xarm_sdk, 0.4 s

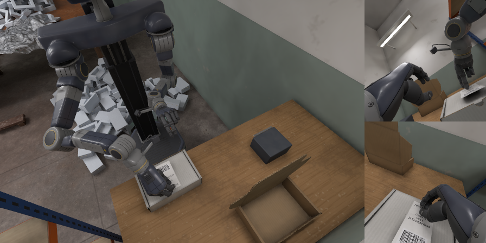R 638 -37 928, 4 38 -93, 100 1 5, 5, tips 15 37 125, 24 56 125, 6 56 125, -10 40 66, -21 39 59. L 482 56 1007, 91 2 -41, -41 -1 -91, 26, tips 15 -26 124, 24 -67 126, 7 -67 125, -10 -40 66, -22 -39 59. Base. Camera 905 -52 1643, -57 21 -79, 45 89 -8
right.set_servo_cartesian([638.4, -36.5, 927.6, 176.8, -22.1, 91.8])
right.set_gripper_position(40)
right.move_thumb(15.1, 36.7, 124.7)
right.move_index(23.5, 56.4, 125.1)
right.move_middle(6.2, 56.1, 124.6)
right.move_ring(-9.6, 40.5, 66.0)
right.move_little(-21.3, 39.2, 59.4)
left.set_servo_cartesian([481.8, 56.0, 1007.1, -114.0, 0.2, -88.7])
left.set_gripper_position(232)
left.move_thumb(15.4, -26.0, 124.3)
left.move_index(24.1, -67.2, 125.5)
left.move_middle(6.6, -67.3, 125.3)
left.move_ring(-10.2, -39.9, 65.7)
left.move_little(-21.8, -39.2, 59.2)
base.move(0.0, 0.0, 0.0)

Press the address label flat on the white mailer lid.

right.set_servo_cartesian([637.5, -35.4, 913.5, 178.1, -22.0, 91.4])
right.set_gripper_position(131)
right.move_thumb(15.1, 36.9, 124.6)
right.move_middle(7.2, 77.2, 132.4)
right.move_ring(-9.7, 40.5, 66.1)
right.move_little(-21.1, 39.2, 58.7)
left.set_servo_cartesian([475.5, 77.7, 1014.2, -114.0, 0.2, -88.7])
left.set_gripper_position(233)
left.move_thumb(15.5, -26.1, 124.3)
left.move_index(24.0, -67.3, 125.5)
left.move_ring(-10.2, -39.8, 65.7)
left.move_little(-21.4, -39.1, 58.7)
base.move(0.1, 0.2, 0.0)
